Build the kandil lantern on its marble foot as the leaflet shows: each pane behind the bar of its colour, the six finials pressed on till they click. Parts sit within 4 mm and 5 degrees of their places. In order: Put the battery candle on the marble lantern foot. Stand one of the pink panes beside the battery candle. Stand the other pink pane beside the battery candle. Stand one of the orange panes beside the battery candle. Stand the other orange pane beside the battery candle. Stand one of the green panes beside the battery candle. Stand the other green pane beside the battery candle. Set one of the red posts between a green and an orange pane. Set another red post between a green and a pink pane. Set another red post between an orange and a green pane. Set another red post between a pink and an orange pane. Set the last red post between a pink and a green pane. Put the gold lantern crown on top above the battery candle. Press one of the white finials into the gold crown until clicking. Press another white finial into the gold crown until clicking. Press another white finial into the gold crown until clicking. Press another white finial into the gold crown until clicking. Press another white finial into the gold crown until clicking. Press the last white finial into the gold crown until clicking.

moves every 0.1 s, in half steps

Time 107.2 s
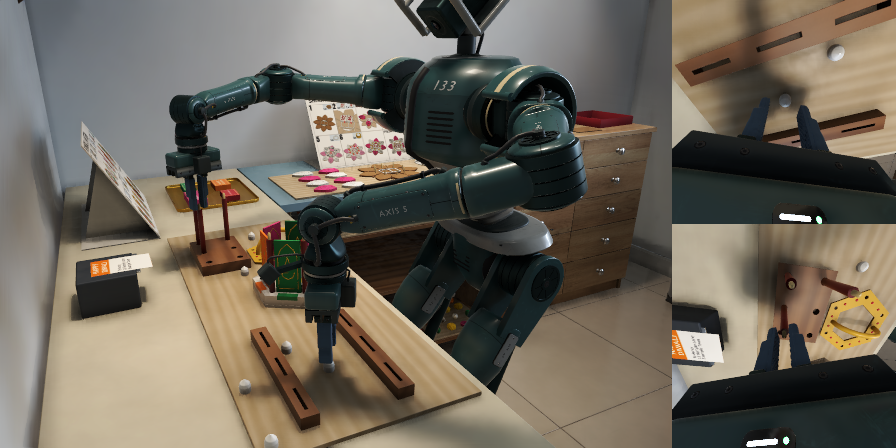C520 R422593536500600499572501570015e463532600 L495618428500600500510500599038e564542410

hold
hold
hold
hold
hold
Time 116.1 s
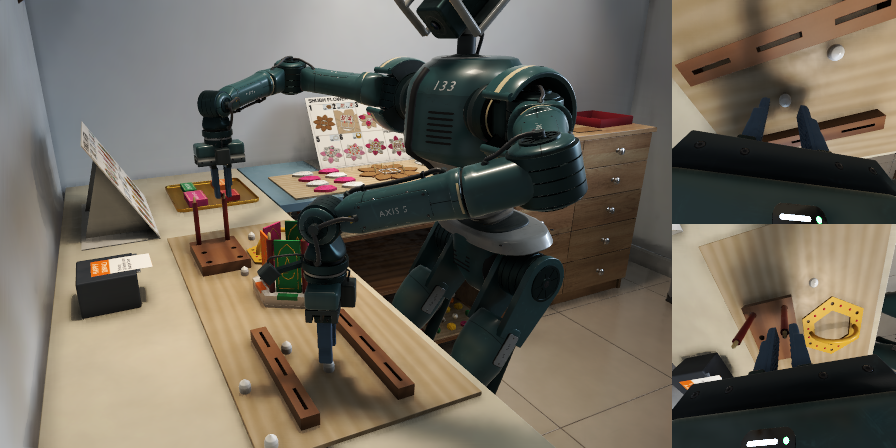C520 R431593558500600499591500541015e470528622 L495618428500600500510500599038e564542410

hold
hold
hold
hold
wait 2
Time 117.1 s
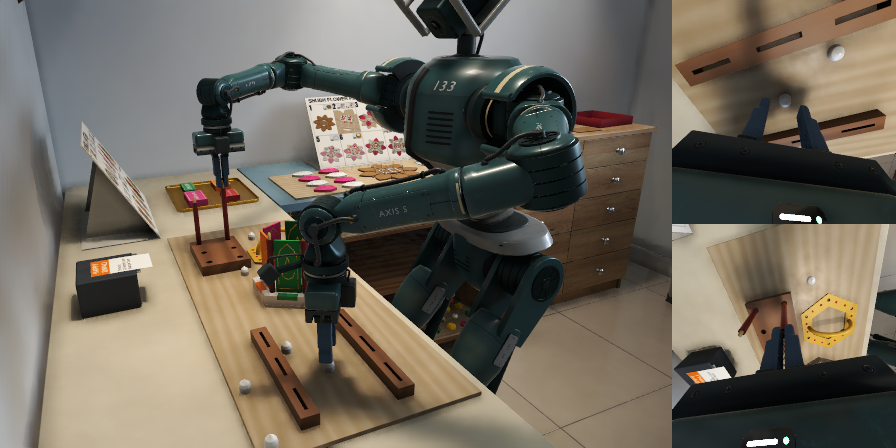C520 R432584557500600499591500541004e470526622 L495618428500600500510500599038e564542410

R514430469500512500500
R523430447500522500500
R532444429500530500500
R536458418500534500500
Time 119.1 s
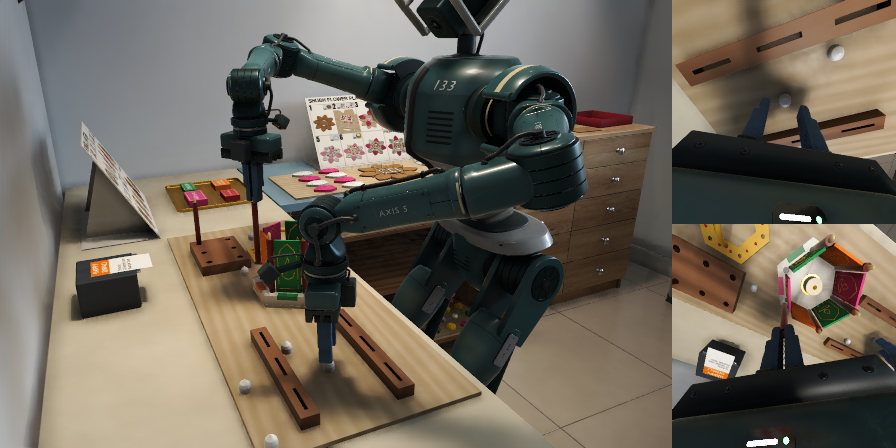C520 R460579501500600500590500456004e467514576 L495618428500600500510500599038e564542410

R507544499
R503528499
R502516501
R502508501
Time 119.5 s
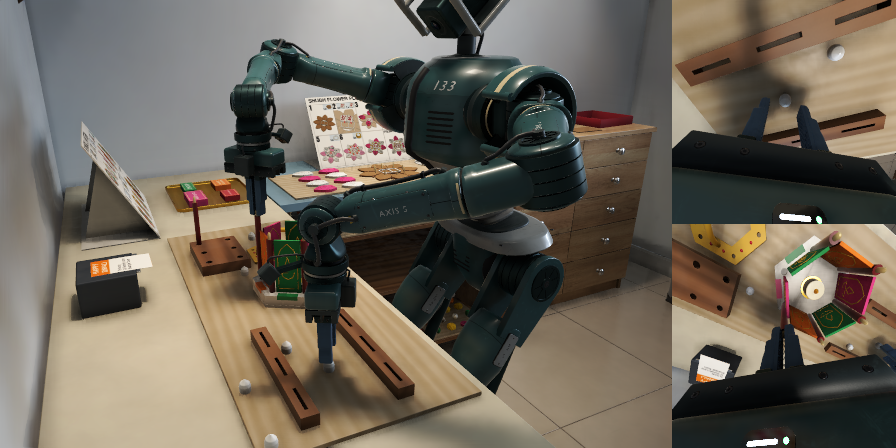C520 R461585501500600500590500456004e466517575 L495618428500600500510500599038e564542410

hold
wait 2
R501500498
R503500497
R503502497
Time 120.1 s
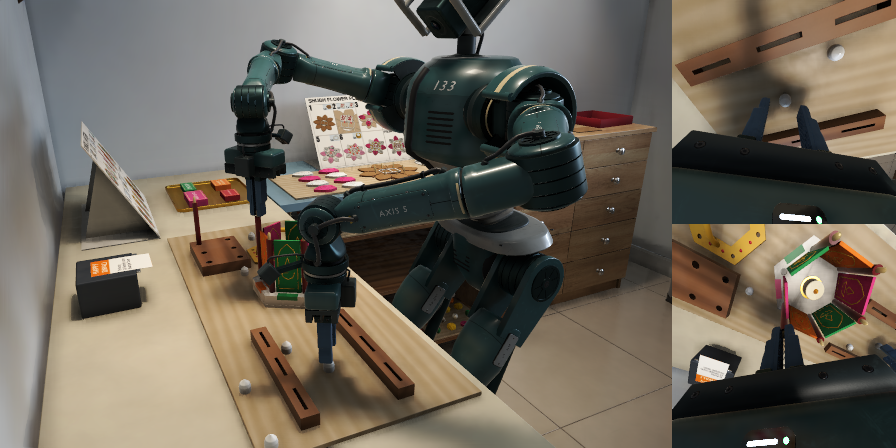C520 R461585500500600500590500456004e466517575 L495618428500600500510500599038e564542410

hold
R500506500
R500510500
R500514500
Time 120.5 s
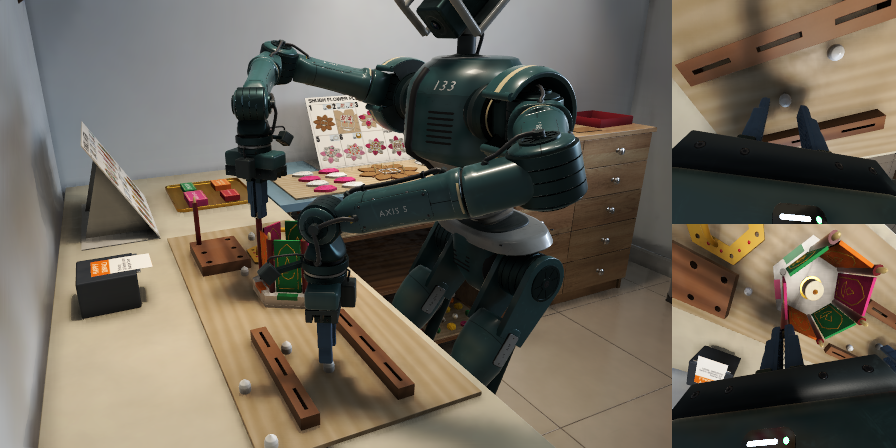C520 R462586500500600500590500456004e466517574 L495618428500600500510500599038e564542410

R500518500
R500522500
R500524500
R500516500
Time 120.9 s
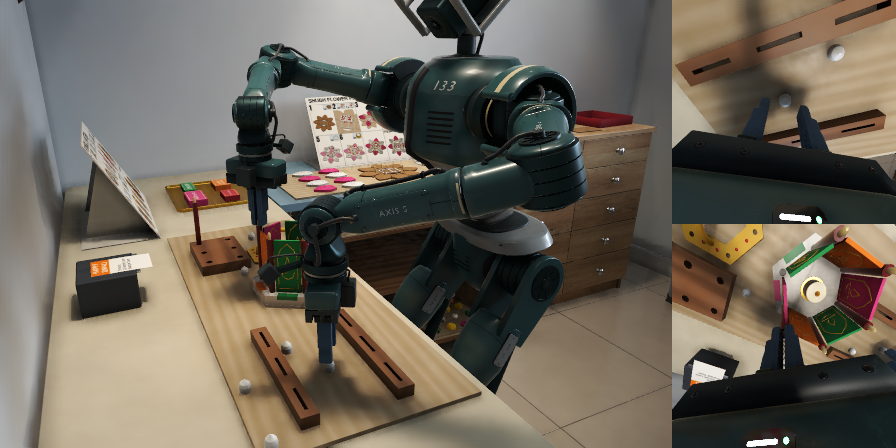C520 R462590500500600500590500456004e465519574 L495618428500600500510500599038e564542410

hold
hold
hold
R500500500500500500512
hold
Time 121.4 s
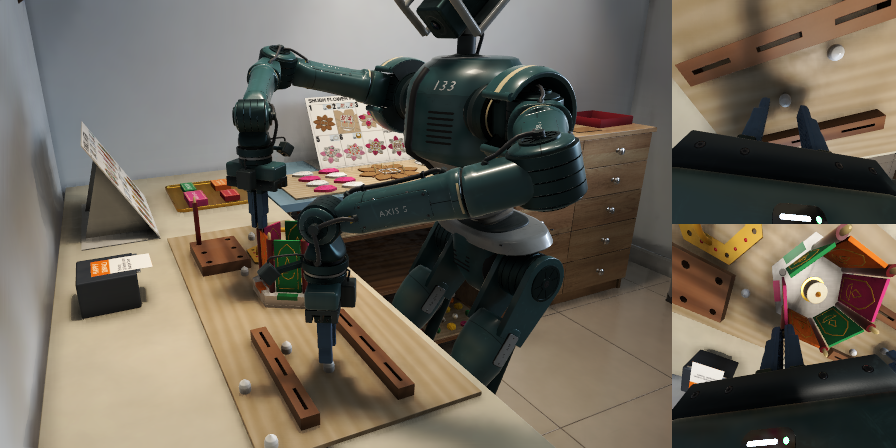C520 R462591500500600500590500456007e465520574 L495618428500600500510500599038e564542410

hold
hold
R500490500500500500508
R500470500
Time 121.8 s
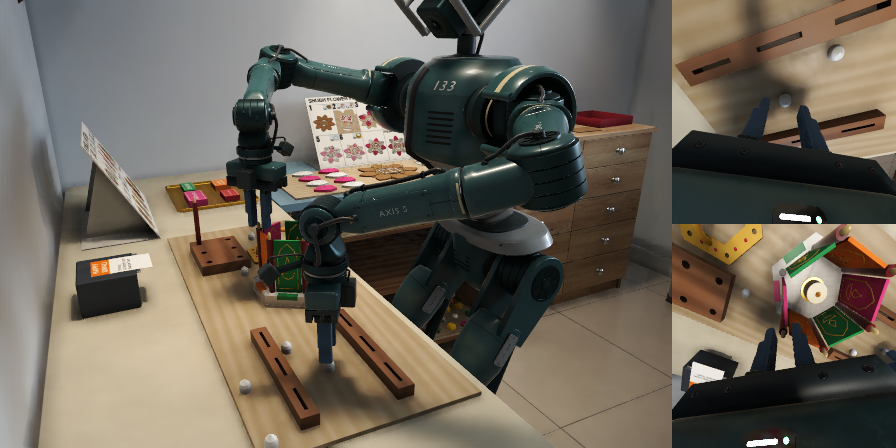C520 R462591500500600500590500456024e465520574 L495618428500600500510500599038e564542410

R491450511
R474432528500502500500
R457438549500504500500
R442454566500508500500
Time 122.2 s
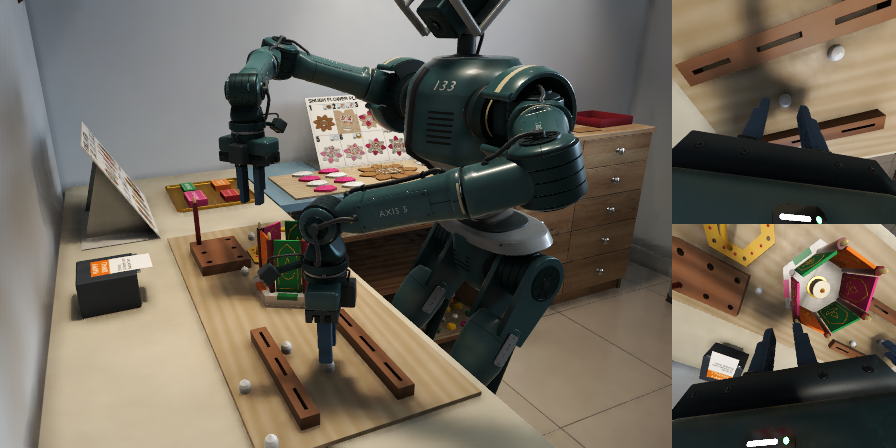C520 R457579506500600499589500455024e466515580 L495618428500600500510500599038e564542410

R431474577500508500500
R430486580500508500500
R427490581500508500500e502500560
R427490581500510500500
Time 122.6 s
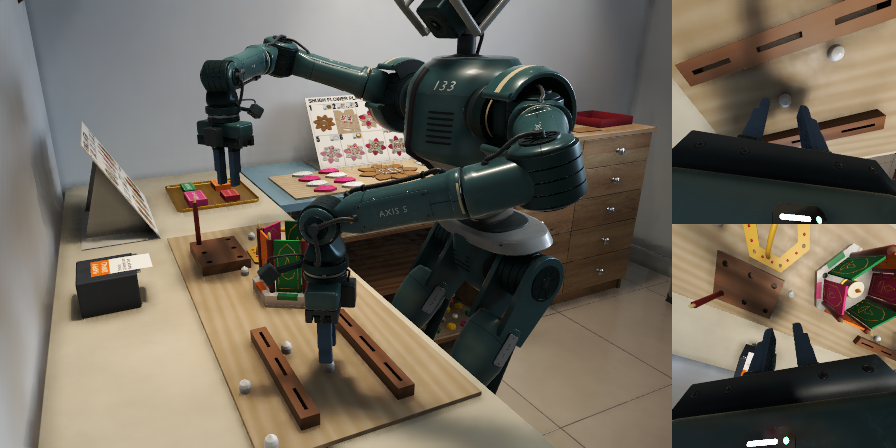C520 R444575520500600499587500450024e465514594 L495618428500600500510500599038e564542410

R430490580500510500500
R429492582500508500500
R430498580502508501500
R427506581503508499500
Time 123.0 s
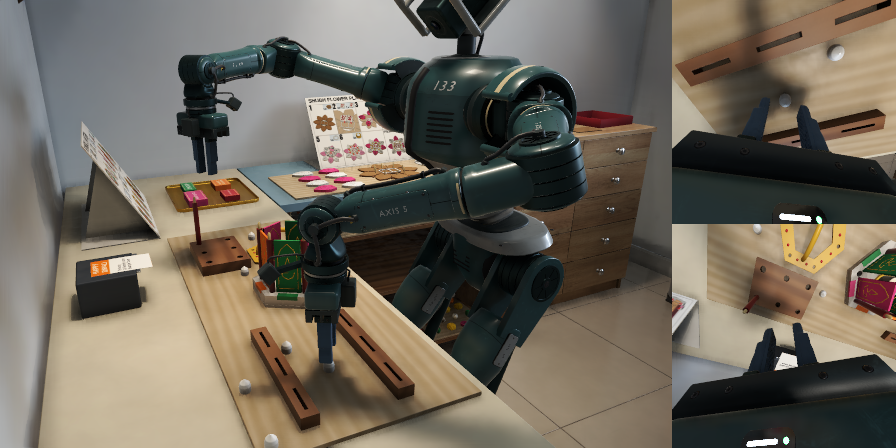C520 R427573539500600499583500444024e466516604 L495618428500600500510500599038e564542410

R438524571500508500500
R456550550
R473562532502502501500
R488556512
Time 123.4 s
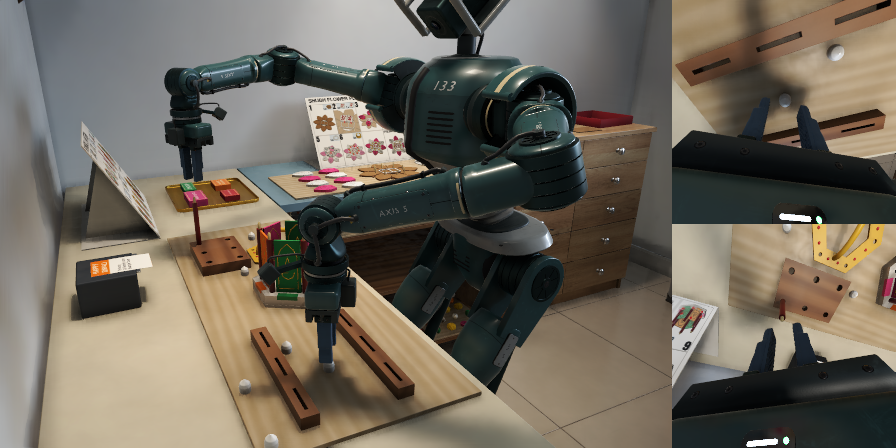C520 R416582550500600499581499441024e466522607 L495618429500600500510500599038e564542410

R497534501
R502516501
hold
R500500500
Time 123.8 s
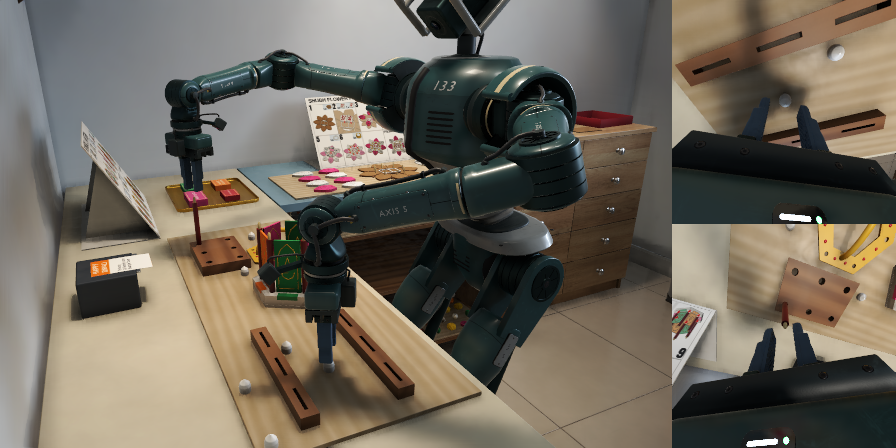C520 R416586551500600500581500441024e465524608 L495618428500600500510500599038e564542410

hold
R499508497500500500491e501498498
R499524497e501502498
R500534500
R500534500
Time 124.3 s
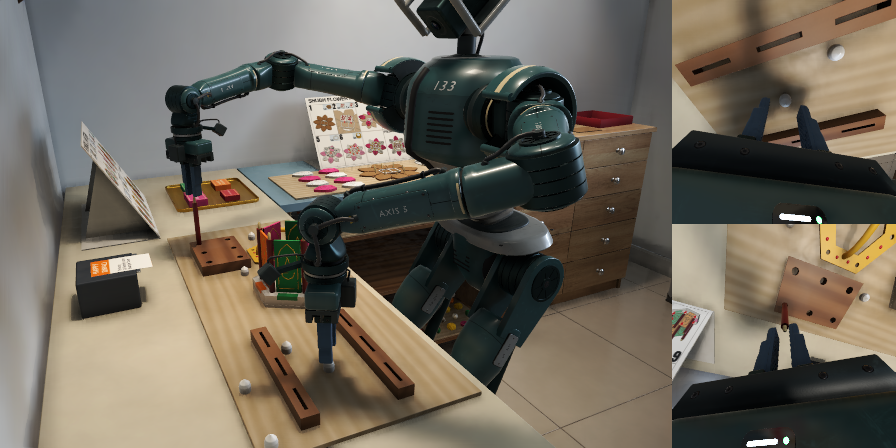C520 R416590550500600499581500441015e465525607 L495618428500600500510500599038e564542410

R500522500
R500508500
R500502500
R500500500500500500485
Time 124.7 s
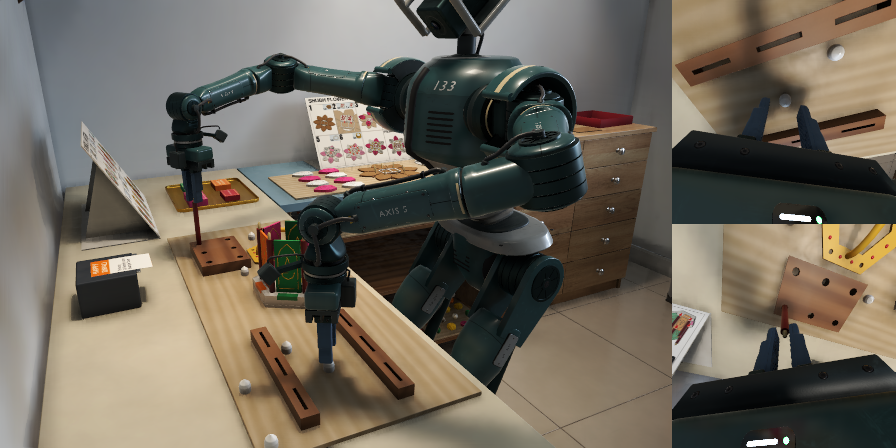C520 R416593550500600500581500441015e465526607 L495618428500600500510500599038e564542410

R500500500
hold
hold
hold
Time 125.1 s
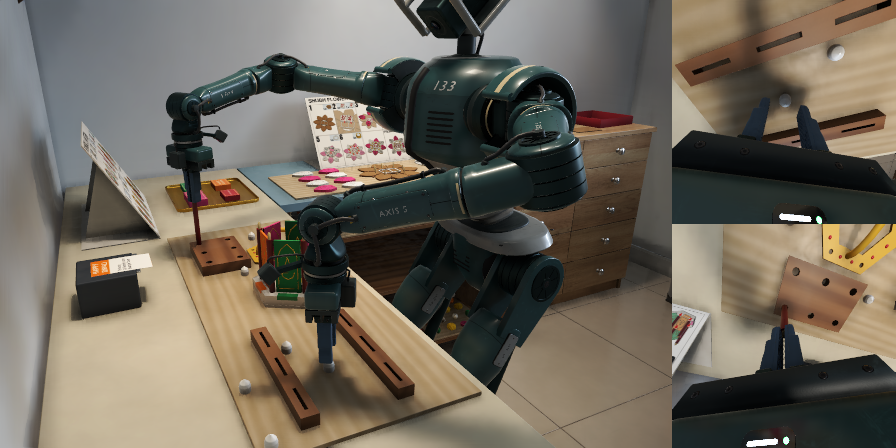C520 R416593550500600500581500441005e465526607 L495618428500600500510500599038e564542410

hold
R500484500
R500464500
R503444497
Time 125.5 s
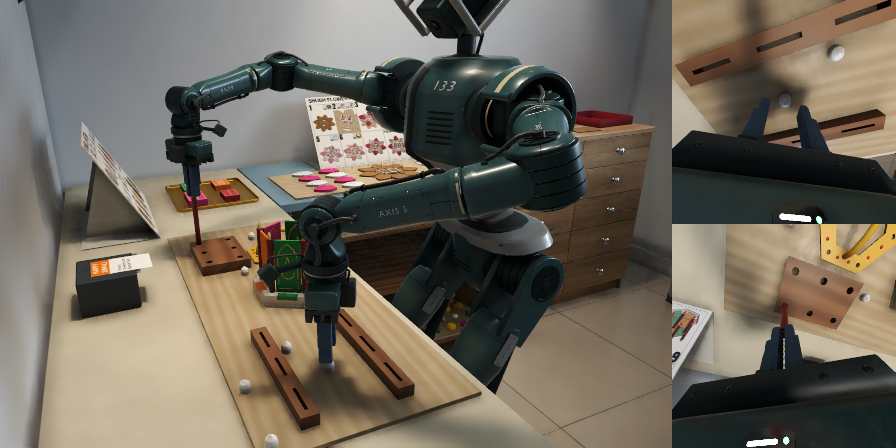C520 R416588550500600500581500441005e465524607 L495618428500600500510500599038e564542410

R510432493500502500500
R529428480500510500500
R549432467500522500500
R567444457500530500500
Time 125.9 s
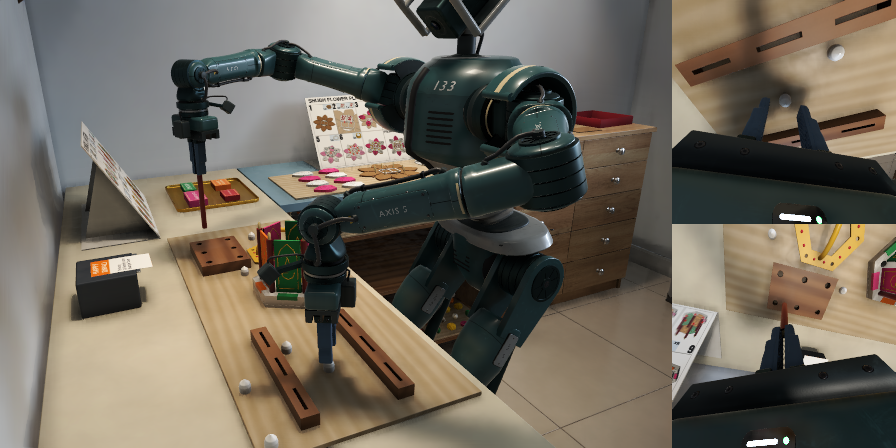C520 R423574545499600499574500433005e466518608 L495618428500600500510500599038e564542410

R576458453500534500500e509466495
R576470451501536498500e509468491
R574474452499538497500e506470485
R569476454498538499500
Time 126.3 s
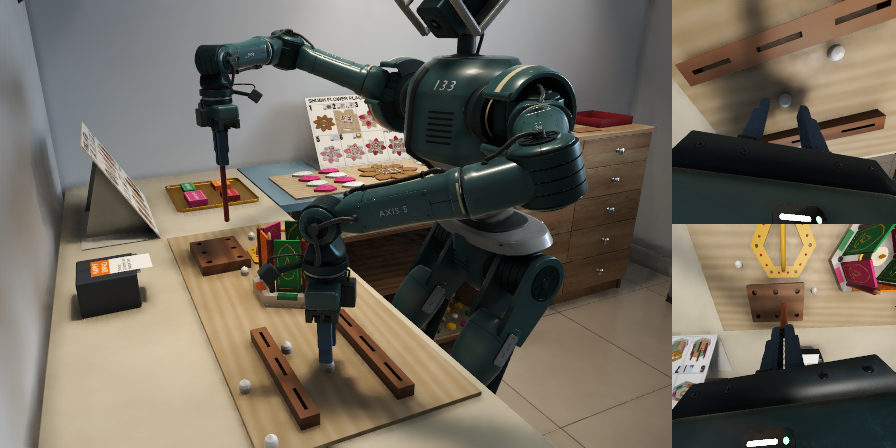C520 R439567536500600499554500416005e468511606 L495618428500600500510500599038e564542410

R568476456500538500500
R570476455500538500500
R570476455500536500500
R575478450499534497500
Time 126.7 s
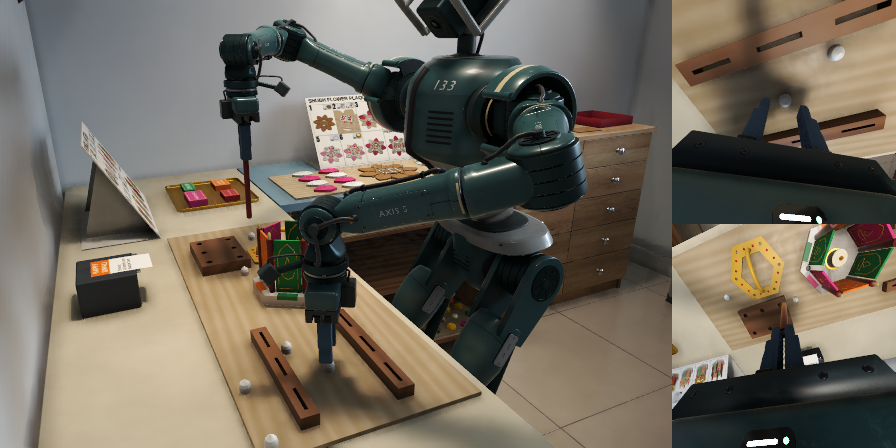C520 R454562526499600500530500405005e470506601 L495618428500600500510500599038e564542410

R577480449499534497500
R576492453500534500500e513468460
R563508460500530500500
R540536474500518500500
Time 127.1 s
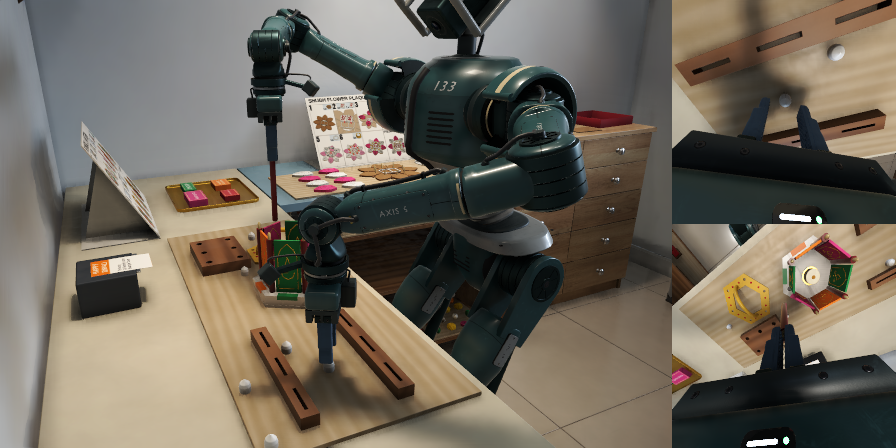C520 R468561518500600500510500400005e472500593 L495618428500600500510500599038e564542410

R516560488
R506574492
R505570489
R505562489
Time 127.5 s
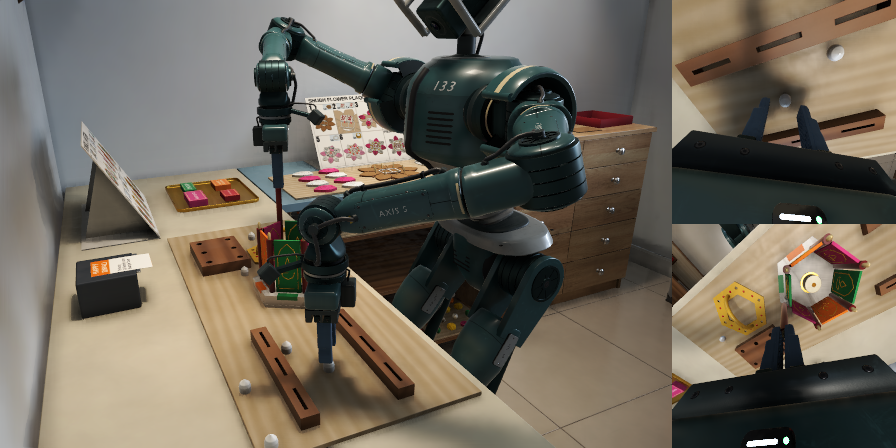C520 R471577515500600500507500400005e469504589 L495618428500600500510500599038e564542410

R504554491
R502542495
R501530498
R501516498
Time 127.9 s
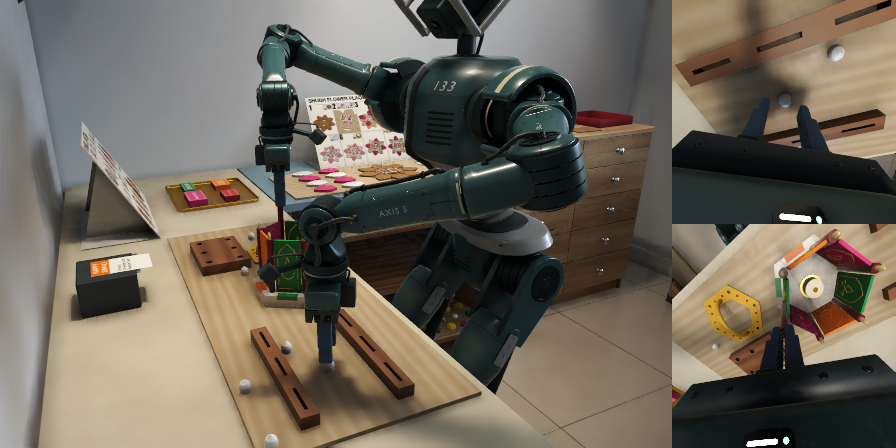C520 R471585514500600500507500400005e468508587 L495618428500600500510500599038e564542410

R500506500
R500502500
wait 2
R501500498
R502502496
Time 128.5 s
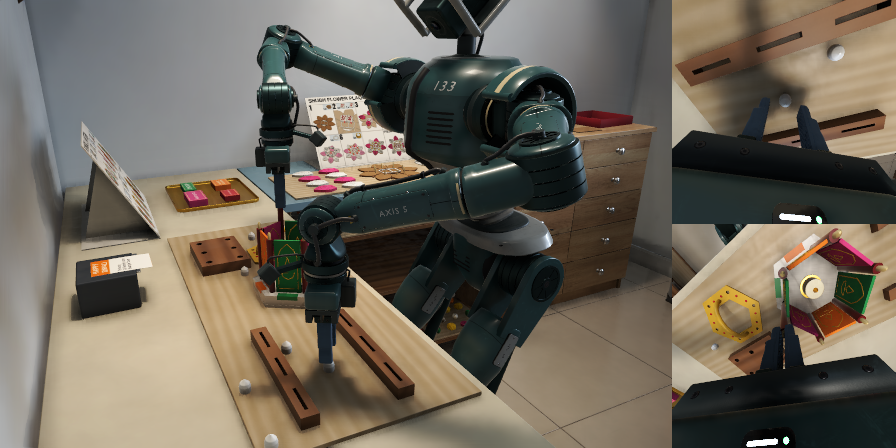C520 R471585514500600499507499400005e467509586 L495618428500600500510500599038e564542410

R502502496
R501504498
R500506500
R500510500
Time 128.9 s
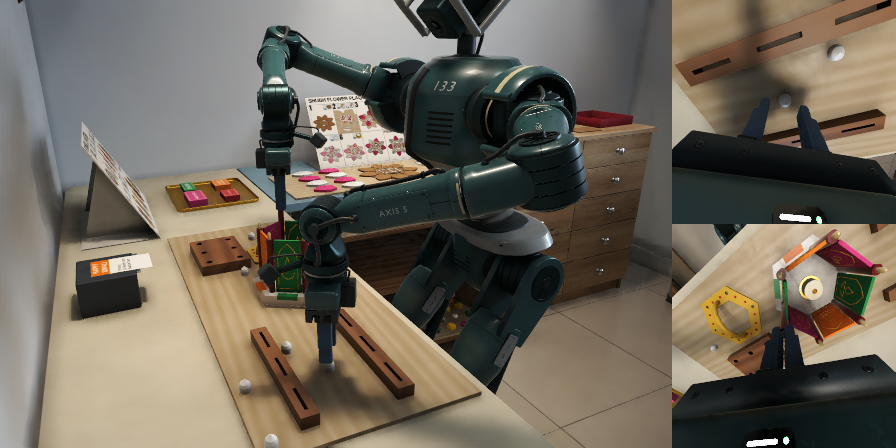C520 R471586513500600499507499400005e467509586 L495618428500600500510500599038e564542410

R500514500
R500518500
R500522500
R500524500e499504493
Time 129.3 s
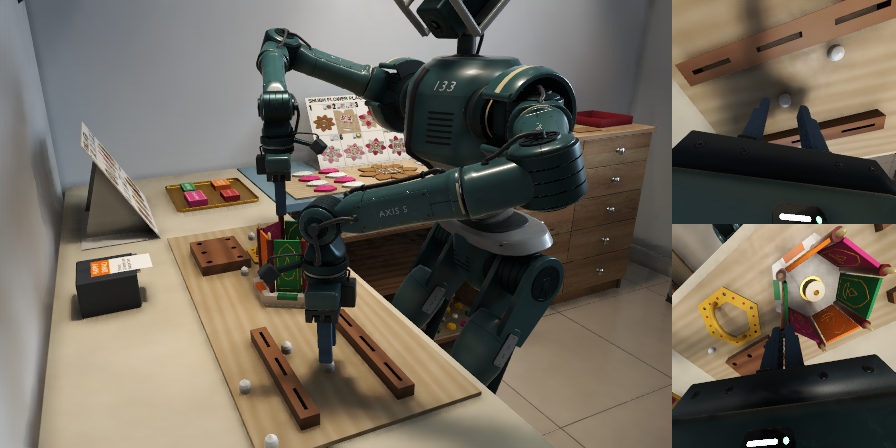C520 R471590513500600499507500400005e467511585 L495618428500600500510500599038e564542410

R500516500
hold
hold
R500502500500500500511
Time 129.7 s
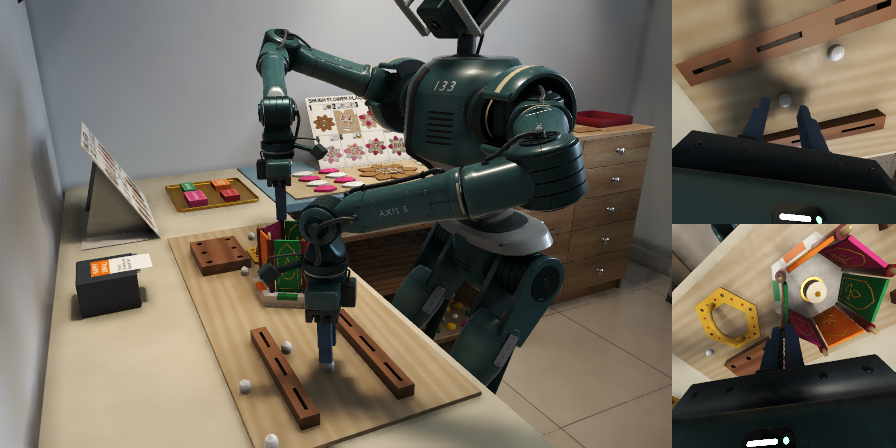C520 R471592513500600499507499400005e467511584 L495618428500600500510500599038e564542410

hold
hold
hold
R499488502500500500509
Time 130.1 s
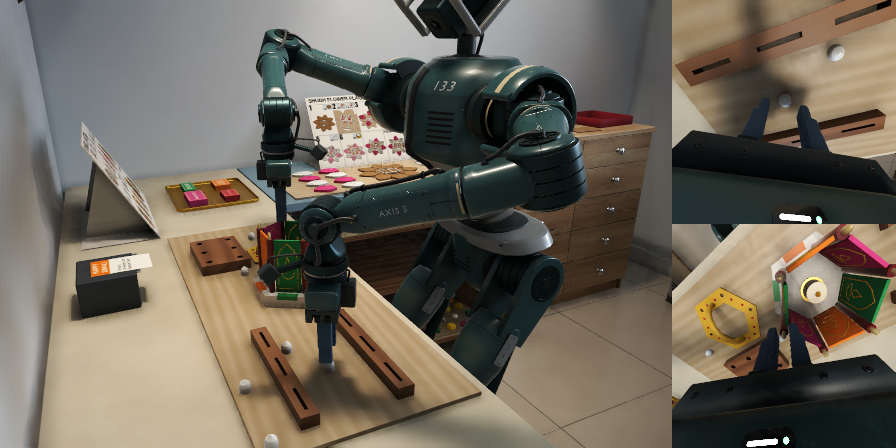C520 R471592513500600500507500400016e467511584 L495618428500600500510500599038e564542410

R499466502
R497450516500498500500
R493450541500490500500
R488472571500482500511
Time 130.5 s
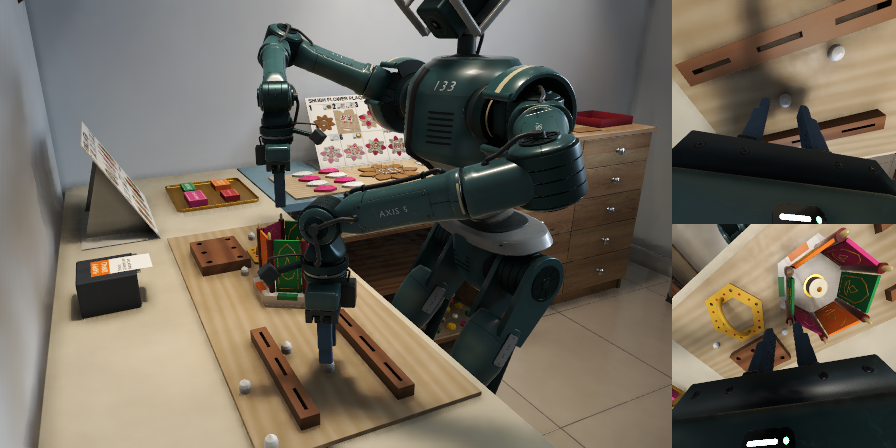C520 R471584517500600499510500400025e468508590 L495618428500600500510500599038e564542410

R484502596500474500500
R484530606501470498500
R484546605501470498500
R486562592500476500500e513536584
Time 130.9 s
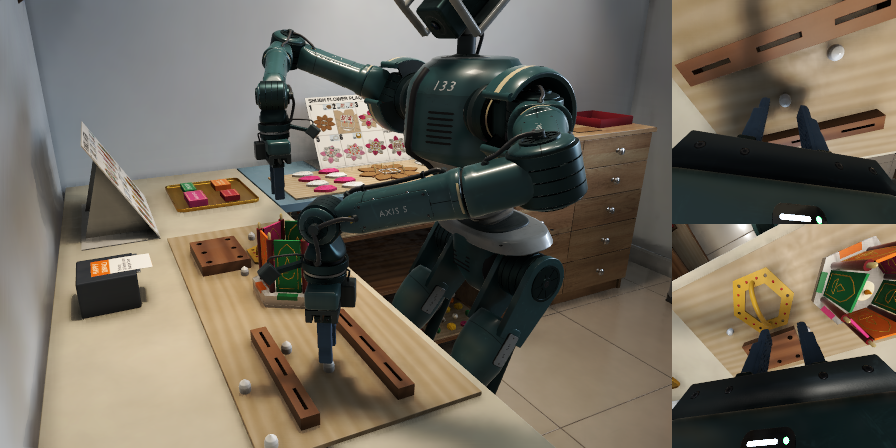C520 R467586535500600499527499404036e469512611 L495618428500600500510500599038e564542410

R489580574500482500500e508538556
R492582547502490501500
R497570523
R500542504
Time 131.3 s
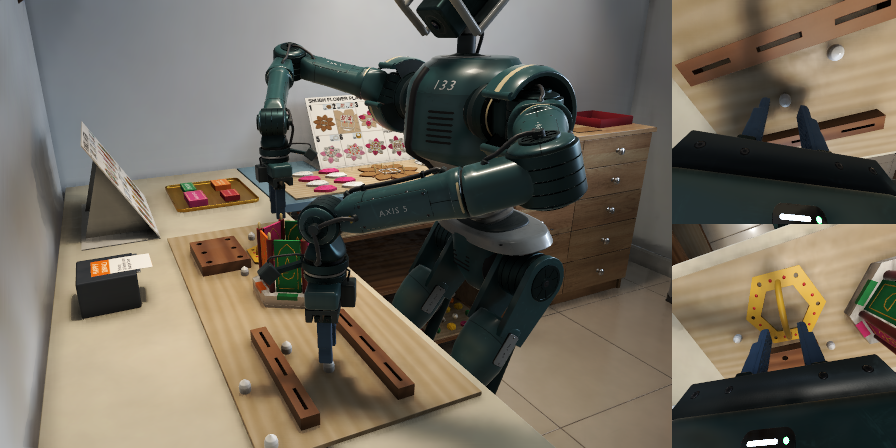C520 R465604549500600499538499407036e470520619 L495618428500600500510500599038e564542410

R501516498500500500500
hold
hold
hold
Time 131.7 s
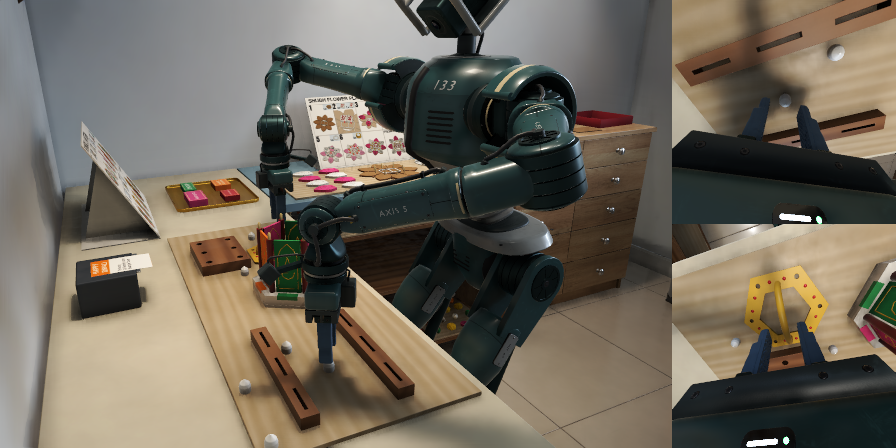C520 R465606549500600499538499407036e469521618 L495618428500600500510500599038e564542410

R498520499500500500489e496520500
R497540501e493536501
R499544502
R500532500
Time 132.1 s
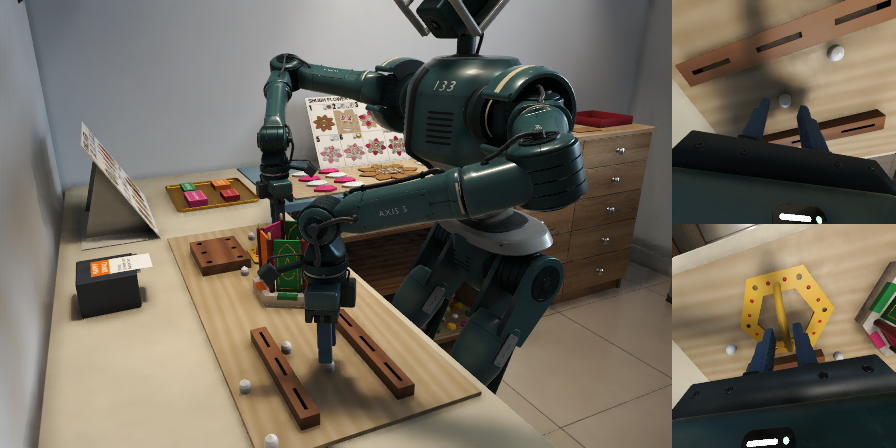C520 R465613549500600499538499407025e468526618 L495618429500600500511500599038e564542410

R500518500
R500508500
hold
R500500500500500500475
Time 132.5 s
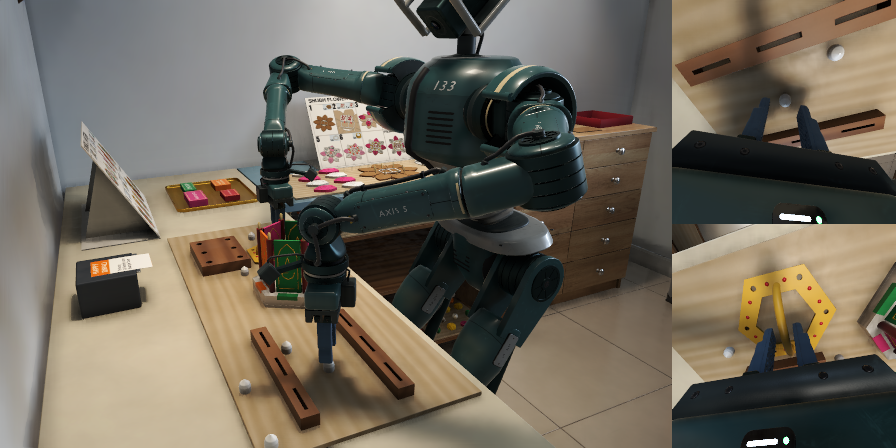C520 R465614549500600499538499407024e468527617 L495618428500600500510500599038e564542410

hold
hold
hold
hold
hold
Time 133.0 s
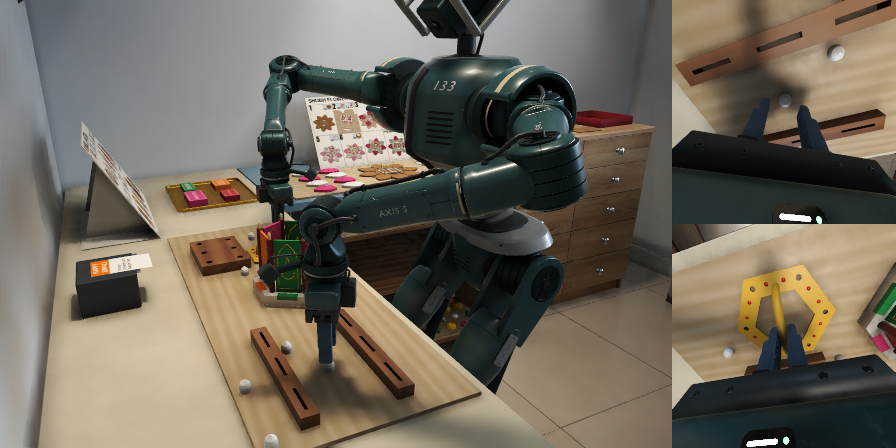C520 R465614549500600499538499407010e468527617 L495618428500600500510500599038e564542410

R500478500
R500454500
R501424498
R499402497
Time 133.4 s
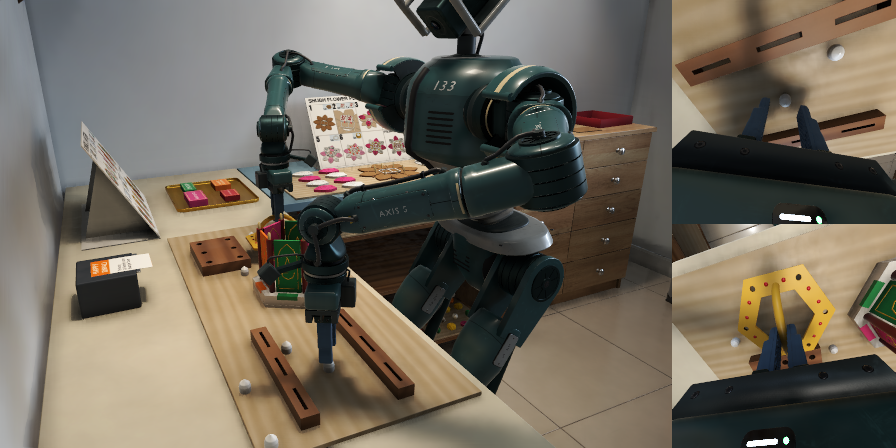C520 R465603549500600499538499407010e469524619 L495618428500600500510500599038e564542410

R499388497
R501388492e516454507
R507394475e510448487
R509402454e501448463
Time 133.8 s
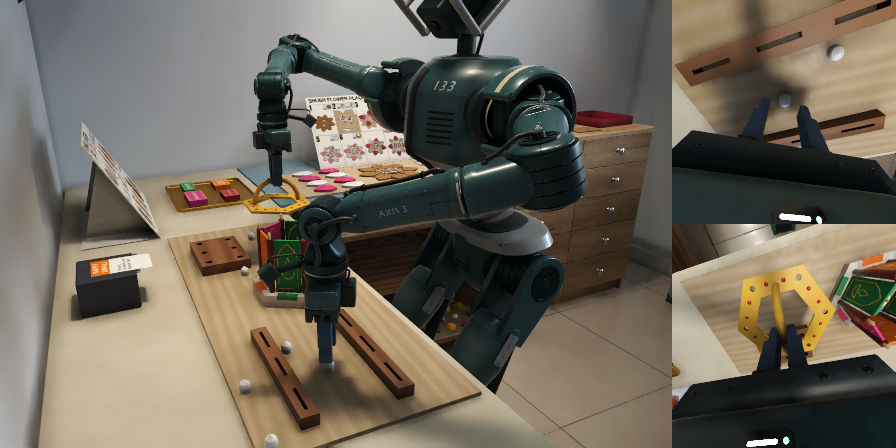C520 R466580545500600499538499407010e472514621 L495618429500600500510500599038e564542410

R515416430e493452438
R520432415500498500500e490456419
R526448402e491462406
R526460396e493468401
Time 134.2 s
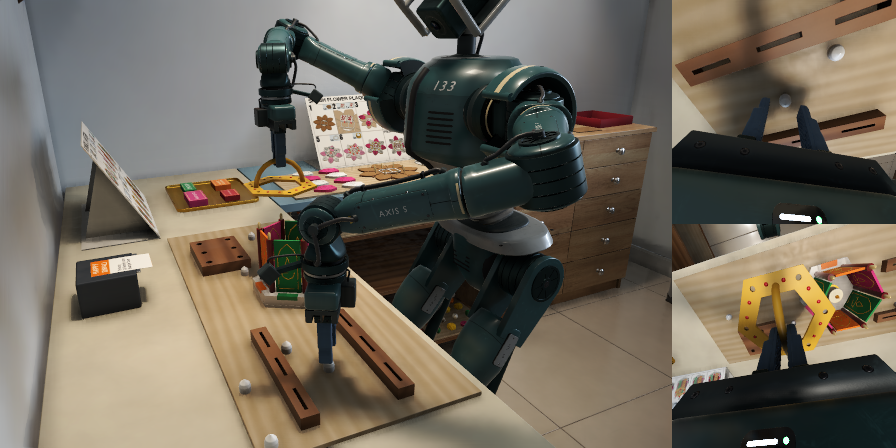C520 R471567527500600500539500408010e471505605 L495618428500600500510500599038e564542410

R525470393500498500500e498476396
R525476393e502482396
R526492398498498499500e505492399
R523510408497498501500
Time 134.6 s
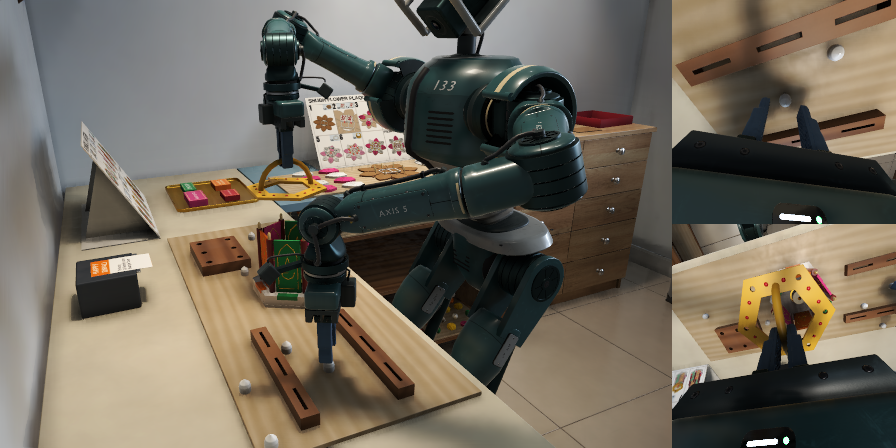C520 R476563508501600500540500408010e471501583 L495618428500600500510500599038e564542410

R518540436
R509560465
R501556487
R501538498
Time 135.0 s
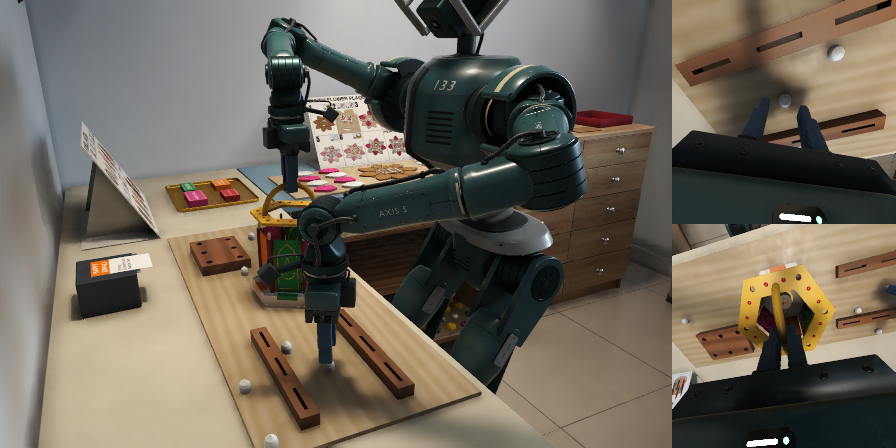C520 R478573499500600500540499409010e471505573 L495618428500600500510500599038e564542410

R500520500
R500508500
hold
R499500502
hold
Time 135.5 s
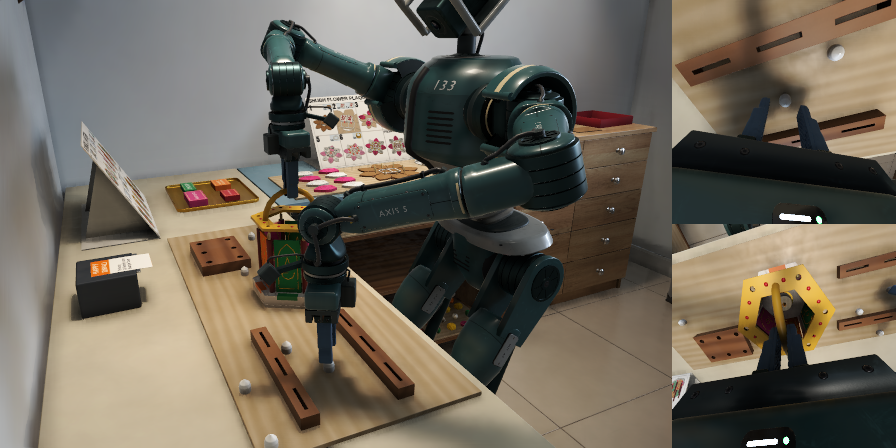C520 R478575499500600499540499409010e470506573 L495618428500600500510500599038e564542410

hold
R500502500
R500504500
R502508501
R502510501
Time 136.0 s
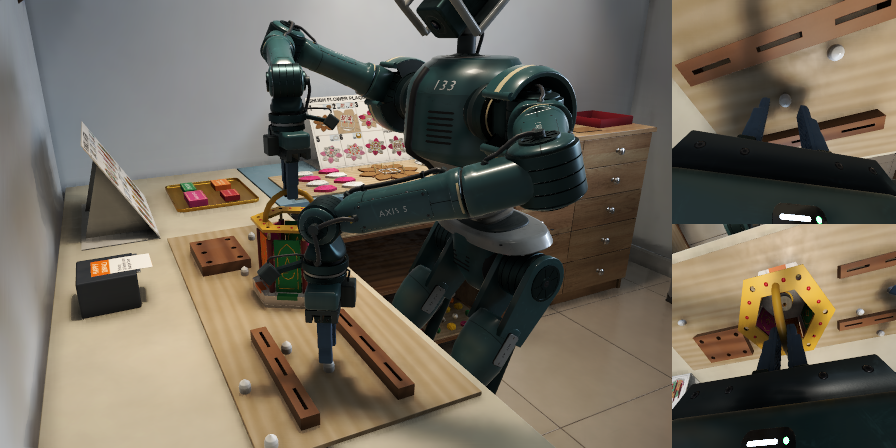C520 R478576499500600499540499409010e470507573 L495618428500600500510500599038e564542410

R500510500
R500512500
R500514500
R500516500
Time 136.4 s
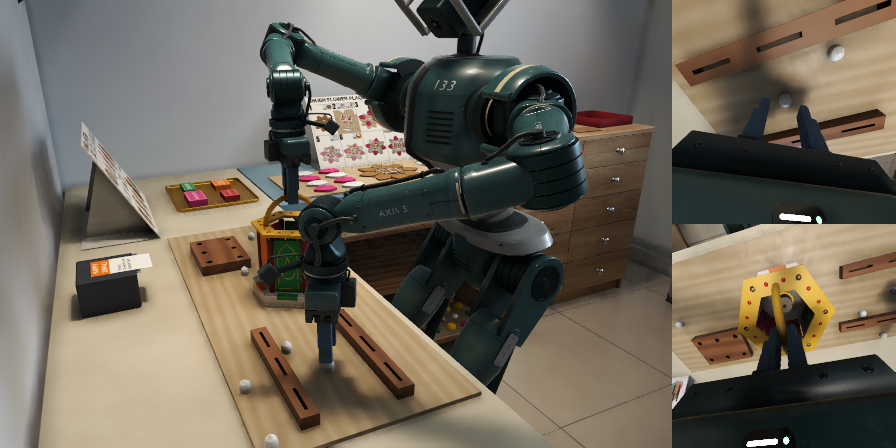C520 R478578499500600499540499408010e470508572 L495618428500600500510500599038e564542410

R500510500
hold
hold
R500500500500500500510
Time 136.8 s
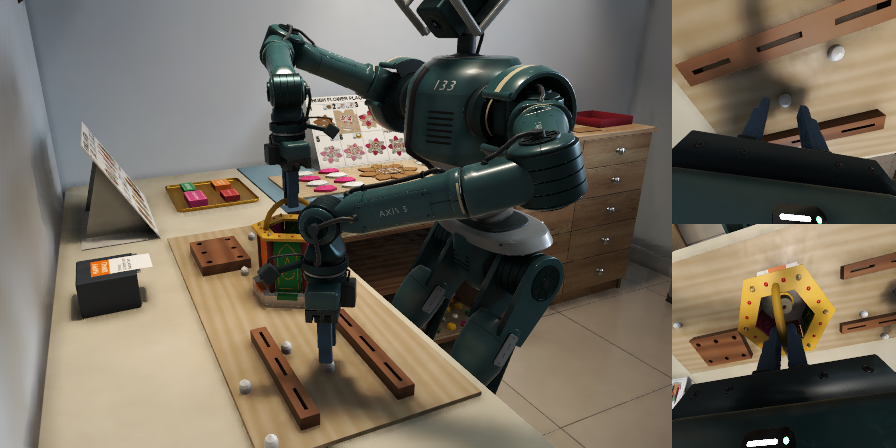C520 R478580499500600499540499409010e469508572 L495618428500600500510500599038e564542410

hold
hold
hold
R500498500500500500508
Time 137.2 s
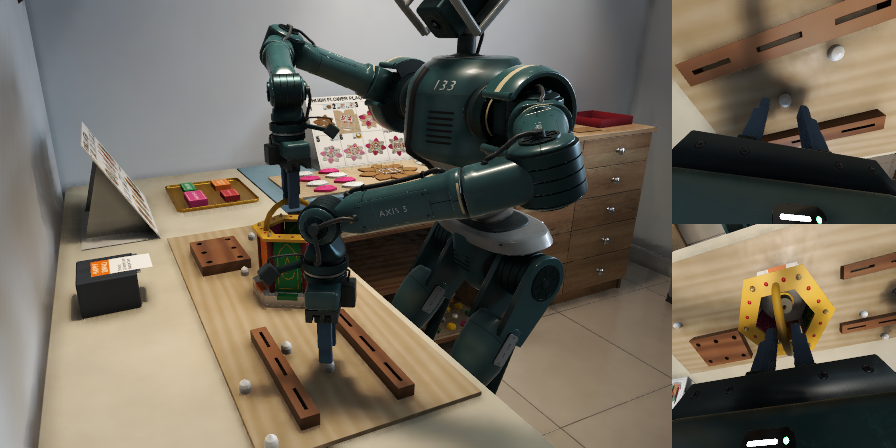C520 R478580499500600499540499408020e469508572 L495618428500600500510500599038e564542410

R500482500
R498462504
R492452518
R483456538500502500500
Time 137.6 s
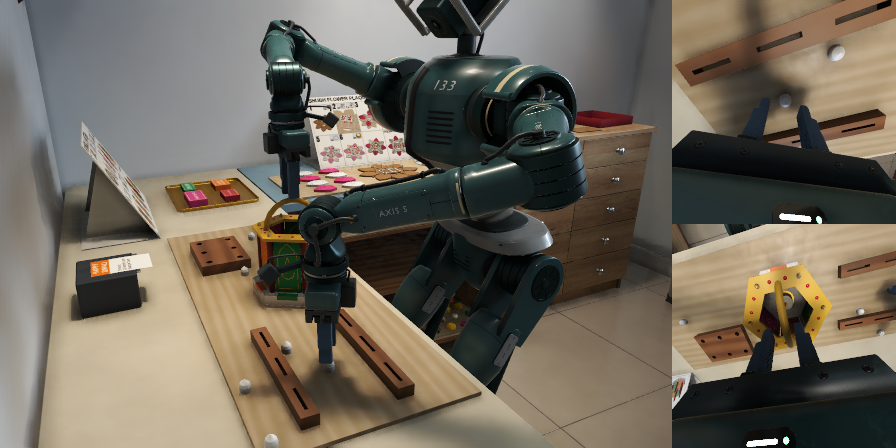C520 R478574500500600499540499409028e470506575 L495618428500600500510500599038e564542410

R472484564500504500500
R463514584501506498510
R459536593501506498500
R460542591500506500500e496518583
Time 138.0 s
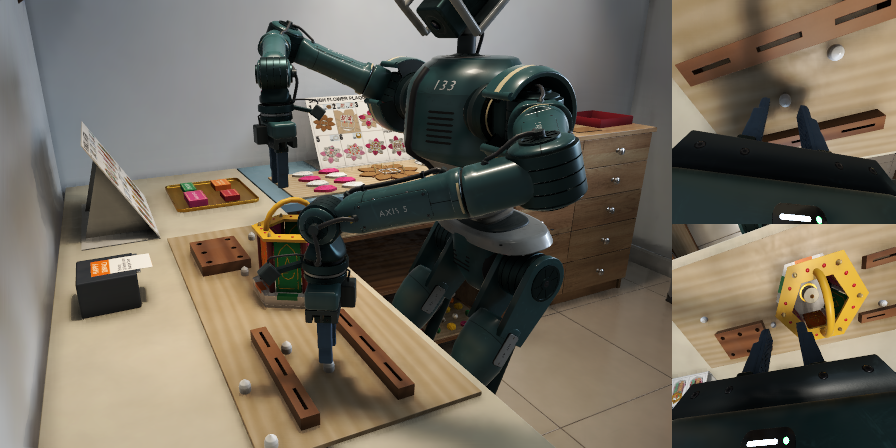C520 R470575516501600499537499407038e468507591 L495618428500600500510500599038e564542410

R460546590502506501500
R460544590502506501500
R460546591500508500500
R460546590500508500500
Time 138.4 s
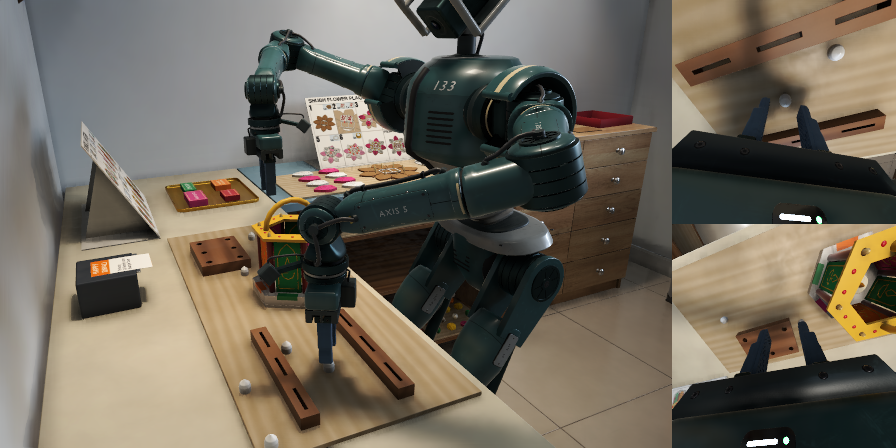C520 R461584535500600499532499405038e468512609 L495618428500600500510500599038e564542410

R462546590500506500500
R462546590502506501500e520528572
R460544590502506501500e525524568
R459546587500506500500
